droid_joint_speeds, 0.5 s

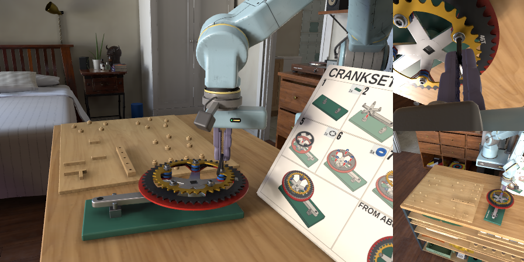R joints -48 53 -44 95 28 61 89, 573 194 942, -2 0 -100, -87 49 1, 4. Torso joints 581. Base. Camera 822 714 1156, -34 -89 -29, -93 35 1

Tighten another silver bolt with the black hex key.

[-0.19, 0.22, -0.44, 0.00, 0.30, 0.35, 1.38, 1.00, 0.000, 0.000, 0.000, 0.000]
